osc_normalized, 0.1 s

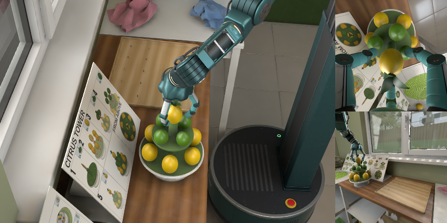R 465 376 248, 0 0 -100, -50 87 0, 62, tips 0 -39 152, 34 20 153, -34 20 152. Base. Camera 503 1354 1320, -1 -68 -74, -100 -2 4

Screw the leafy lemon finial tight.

[-0.001, 0.001, 0.004, 0.000, 0.000, 0.021, 0.12, 0.000, 0.000, 0.000, 0.000, 0.000, 0.000, 0.000, 0.000, 0.000, 0.000, 0.000, 0.000]
